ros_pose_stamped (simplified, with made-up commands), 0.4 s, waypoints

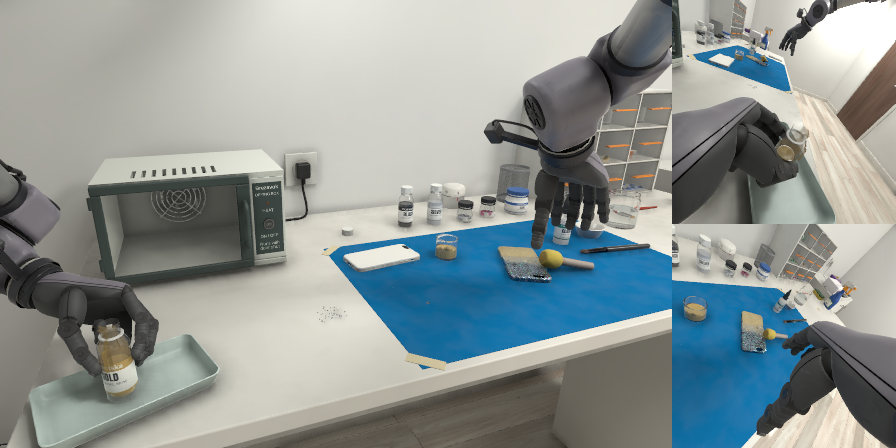R 615 94 138, 0 0 -100, 100 0 0, 96, tips 15 -12 123, 26 105 124, 5 106 125, -16 106 122, -40 102 103. L 86 390 52, -19 -82 -53, -97 23 0, 28, tips 15 -25 124, 22 -68 125, 5 -69 125, -12 -42 56, -28 -39 51. Base. Camera -59 -88 373, 69 63 -34, 68 -74 0
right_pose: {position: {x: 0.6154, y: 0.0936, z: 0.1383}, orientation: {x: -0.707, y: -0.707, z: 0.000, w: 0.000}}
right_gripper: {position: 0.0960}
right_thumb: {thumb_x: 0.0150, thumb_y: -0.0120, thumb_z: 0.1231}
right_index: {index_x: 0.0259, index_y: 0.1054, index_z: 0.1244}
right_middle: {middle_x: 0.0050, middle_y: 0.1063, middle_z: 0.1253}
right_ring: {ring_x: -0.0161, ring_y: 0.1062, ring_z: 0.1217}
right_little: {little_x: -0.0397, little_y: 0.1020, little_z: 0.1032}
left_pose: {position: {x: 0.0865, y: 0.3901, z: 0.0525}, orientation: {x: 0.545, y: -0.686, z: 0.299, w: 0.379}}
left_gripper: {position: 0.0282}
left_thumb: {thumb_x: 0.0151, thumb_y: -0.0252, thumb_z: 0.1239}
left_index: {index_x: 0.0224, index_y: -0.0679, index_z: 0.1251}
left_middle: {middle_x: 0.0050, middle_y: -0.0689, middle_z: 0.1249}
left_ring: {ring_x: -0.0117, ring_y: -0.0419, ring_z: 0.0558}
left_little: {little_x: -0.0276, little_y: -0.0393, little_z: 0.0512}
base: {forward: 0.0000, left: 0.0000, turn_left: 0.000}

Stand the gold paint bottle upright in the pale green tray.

right_pose: {position: {x: 0.6154, y: 0.0937, z: 0.1383}, orientation: {x: -0.707, y: -0.707, z: 0.000, w: 0.000}}
left_pose: {position: {x: 0.0866, y: 0.3901, z: 0.0527}, orientation: {x: 0.543, y: -0.688, z: 0.298, w: 0.379}}
left_gripper: {position: 0.0275}
left_thumb: {thumb_x: 0.0149, thumb_y: -0.0241, thumb_z: 0.1239}
left_index: {index_x: 0.0224, index_y: -0.0690, index_z: 0.1251}
left_middle: {middle_x: 0.0050, middle_y: -0.0690, middle_z: 0.1240}
left_ring: {ring_x: -0.0116, ring_y: -0.0419, ring_z: 0.0557}
left_little: {little_x: -0.0273, little_y: -0.0394, little_z: 0.0511}
base: {forward: 0.0001, left: 0.0000, turn_left: 0.000}
